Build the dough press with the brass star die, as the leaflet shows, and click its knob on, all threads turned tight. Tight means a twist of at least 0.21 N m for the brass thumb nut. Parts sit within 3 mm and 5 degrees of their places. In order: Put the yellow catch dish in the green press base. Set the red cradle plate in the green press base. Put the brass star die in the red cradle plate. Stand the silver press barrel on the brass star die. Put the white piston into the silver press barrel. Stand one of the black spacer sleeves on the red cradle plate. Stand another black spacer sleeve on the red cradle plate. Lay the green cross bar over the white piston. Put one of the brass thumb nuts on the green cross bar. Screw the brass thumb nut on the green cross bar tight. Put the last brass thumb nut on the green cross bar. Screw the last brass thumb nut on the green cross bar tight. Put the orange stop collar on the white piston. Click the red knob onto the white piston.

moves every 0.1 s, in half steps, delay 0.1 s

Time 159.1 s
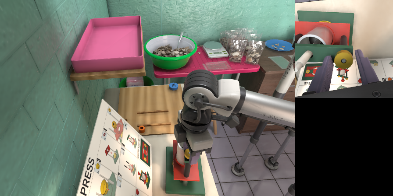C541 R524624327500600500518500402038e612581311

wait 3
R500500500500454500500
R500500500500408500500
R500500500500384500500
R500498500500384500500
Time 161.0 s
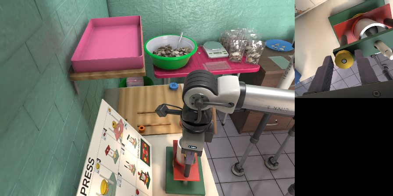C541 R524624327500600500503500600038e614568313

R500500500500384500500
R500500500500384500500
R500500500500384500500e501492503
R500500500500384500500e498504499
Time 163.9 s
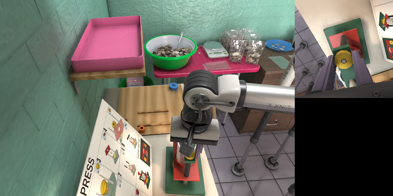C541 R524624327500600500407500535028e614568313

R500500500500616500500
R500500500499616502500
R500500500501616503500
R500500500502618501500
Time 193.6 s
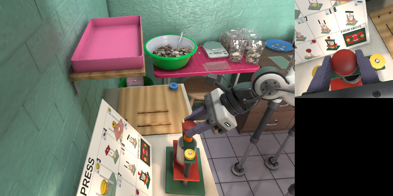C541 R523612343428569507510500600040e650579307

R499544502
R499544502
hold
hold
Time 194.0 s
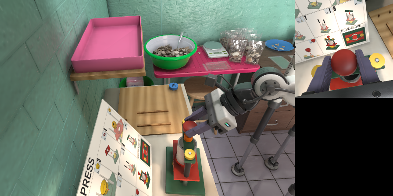C541 R523613343429570507509499600040e650579307

R497530501501500492500
R498516499500500494500
R498504499501500498500
R498494499500500500500
R498496499
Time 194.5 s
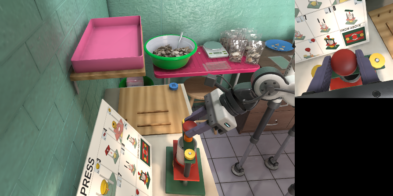C541 R523613343429570508509499600040e650579307

R498500499
R500504500
hold
hold
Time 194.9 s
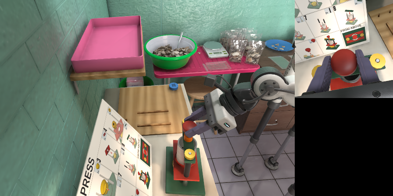C541 R523613343429570507509499600040e650578307

R500502500500500500513
hold
hold
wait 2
R500500500
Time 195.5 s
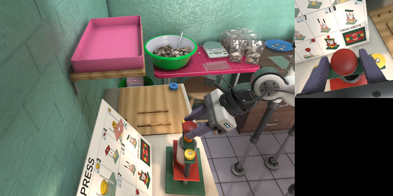C541 R523613343429570507509499600053e650579307

R515488500
R543468495
R565450493
R578440492
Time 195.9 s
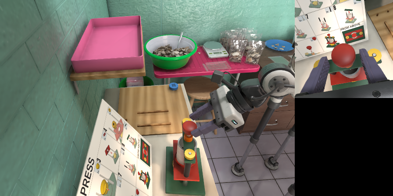C541 R531607342429570507509499600053e658577309

R578440494
R571446494
R552460495
hold
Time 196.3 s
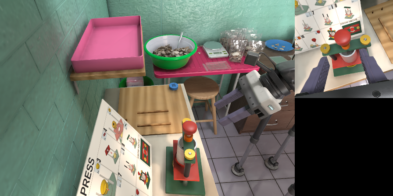C541 R545596341429570507509499600053e672576313

R504498500
hold
R500500500
hold
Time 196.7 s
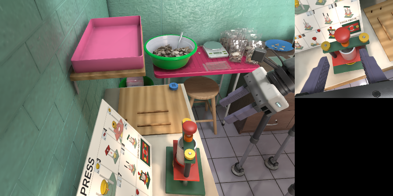C541 R546595341429570507509499600053e672576313

hold
hold
hold
hold
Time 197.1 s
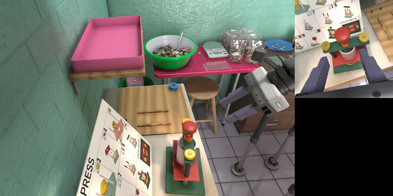C541 R546595340429570507509499600053e672576313

hold
hold
hold
hold
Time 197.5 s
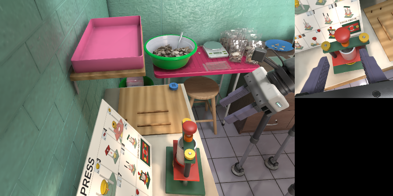C541 R546595340429570507509499600053e672576313

done
